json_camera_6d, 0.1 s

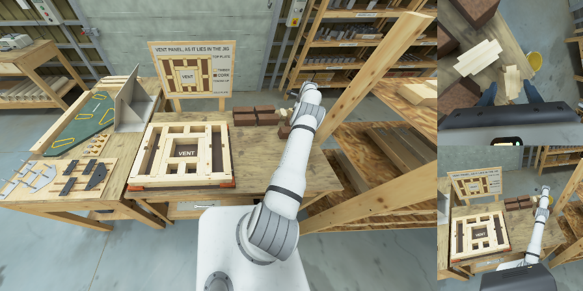R 530 -246 1008, 17 29 94, 45 -87 19, 58. Base. Head -2 52. Camera 718, 0 -62 -79
{"arm": {"position": [0.530, -0.246, 1.008], "rotation": [-0.874, -0.394, 0.285, 0.454, -0.871, 0.189], "gripper": 0.058}, "base": [0.000, 0.000, 0.000], "head": [-0.037, 0.907]}

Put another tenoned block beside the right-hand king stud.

{"arm": {"position": [0.534, -0.240, 1.027], "rotation": [-0.874, -0.394, 0.283, 0.453, -0.872, 0.186], "gripper": 0.058}, "base": [0.000, 0.000, 0.000], "head": [-0.036, 0.905]}
